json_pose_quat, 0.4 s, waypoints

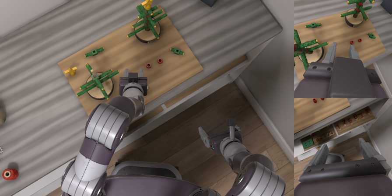R 332 -229 971, 56 21 -80, 35 -94 0, 94. L 515 74 960, 71 6 -71, 7 -100 -1, 41. Base. Camera 148 8 2163, 22 1 -97, 7 -100 1
{"right": {"position": [0.332, -0.229, 0.971], "rotation": [0.054, -0.934, -0.169, -0.309], "gripper": 0.094}, "left": {"position": [0.515, 0.074, 0.960], "rotation": [0.019, -0.923, -0.032, -0.383], "gripper": 0.041}, "base": [0.000, 0.000, 0.000]}

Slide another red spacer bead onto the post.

{"right": {"position": [0.332, -0.228, 0.970]}, "left": {"position": [0.578, 0.026, 0.872], "rotation": [-0.047, -0.912, 0.110, -0.391]}}
